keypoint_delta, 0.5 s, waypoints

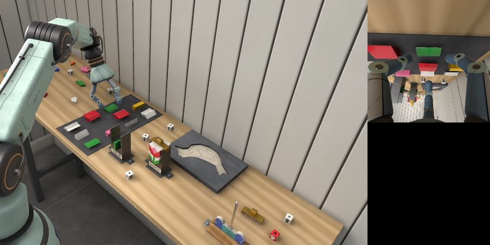R -222 773 1115, 38 87 -33, 89 -25 38, 73, tips 0 -44 146, 39 22 146, -38 22 147. Base. Camera 820, 5 61 79, 100 -8 0

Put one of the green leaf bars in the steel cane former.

R500519499504500504496501499t500499500i500500500m499500500 B500500500
